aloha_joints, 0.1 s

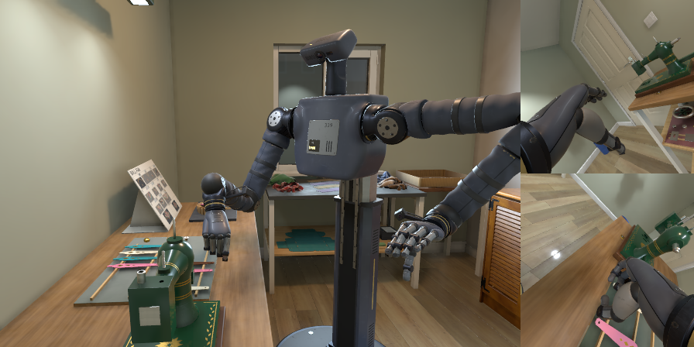R joints 21 13 -25 103 39 -83 -27, 494 -56 74, -1 -1 -100, 51 86 -2, 17, tips 17 24 106, 17 69 108, 7 44 74, -9 40 66, -21 40 59. L joints -13 98 -66 132 -77 -77 144, 339 378 152, 72 0 -70, -70 0 -72, 96, tips 15 12 123, 21 -106 124, 4 -106 125, -13 -107 122, -28 -104 102. Torso joints 710. Base. Camera 1019 677 459, -67 -73 -16, -74 68 -1
[-0.234, 1.710, -1.144, 2.308, -1.341, -1.348, 2.520, 1.00, 0.015, 0.012, 0.123, 0.021, -0.106, 0.124, 0.004, -0.106, 0.125, -0.013, -0.107, 0.122, -0.028, -0.104, 0.102, 0.366, 0.223, -0.438, 1.791, 0.683, -1.455, -0.463, 0.18, 0.017, 0.024, 0.106, 0.017, 0.069, 0.108, 0.007, 0.044, 0.074, -0.009, 0.040, 0.066, -0.021, 0.040, 0.059, 0.710, 0.000, 0.000, 0.000]

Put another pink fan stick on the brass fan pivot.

[-0.234, 1.710, -1.144, 2.308, -1.342, -1.348, 2.520, 1.00, 0.015, 0.012, 0.123, 0.021, -0.106, 0.124, 0.004, -0.106, 0.125, -0.013, -0.107, 0.122, -0.028, -0.104, 0.102, 0.364, 0.224, -0.437, 1.794, 0.685, -1.455, -0.464, 0.18, 0.017, 0.024, 0.106, 0.017, 0.069, 0.108, 0.007, 0.044, 0.074, -0.009, 0.040, 0.066, -0.021, 0.040, 0.059, 0.710, 0.000, 0.000, -0.094]
